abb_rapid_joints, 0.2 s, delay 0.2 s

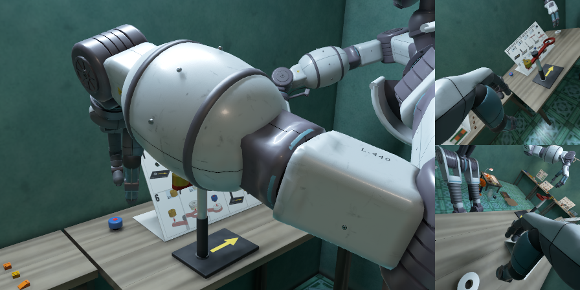R joints 122 69 -115 109 -54 63 96, 550 -300 165, 0 1 -100, -32 95 1, 80, tips 21 8 153, 34 108 155, 9 108 154. L joints 147 103 -110 113 106 -72 -30, 504 549 342, 0 0 -100, -76 64 0, 60, tips 21 -18 153, 34 -98 155, 9 -99 154. Torso joints 478. Camera 33 1043 627, 48 -82 -31, -86 -51 1
T_ROB_R: MoveAbsJ [122.0,69.2,-115.4,109.3,-53.6,63.3,95.7], vmax, fine, tool0;
T_ROB_R: g_MoveTo 79.7;
T_ROB_R: Set_thumb [21.4,7.7,152.8];
T_ROB_R: Set_index [34.1,107.6,154.7];
T_ROB_R: Set_middle [8.9,108.1,154.2];
T_ROB_L: MoveAbsJ [147.0,103.2,-109.9,113.0,106.2,-72.5,-29.7], vmax, fine, tool0;
T_ROB_L: g_MoveTo 60.0;
T_ROB_L: Set_thumb [21.3,-17.7,153.3];
T_ROB_L: Set_index [33.6,-97.7,154.6];
T_ROB_L: Set_middle [8.8,-98.5,154.2];
Set_torso [478.2];

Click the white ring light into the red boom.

T_ROB_R: MoveAbsJ [116.6,73.2,-115.7,103.4,-53.8,63.2,87.7], vmax, fine, tool0;
T_ROB_R: g_MoveTo 80.0;
T_ROB_R: Set_thumb [21.4,8.0,152.8];
T_ROB_R: Set_index [34.1,107.6,154.6];
T_ROB_R: Set_middle [8.8,107.5,154.3];
T_ROB_L: MoveAbsJ [146.9,103.1,-110.0,112.9,106.2,-72.5,-29.7], vmax, fine, tool0;
T_ROB_L: g_MoveTo 60.1;
T_ROB_L: Set_thumb [21.5,-18.0,153.3];
T_ROB_L: Set_index [33.6,-97.9,154.6];
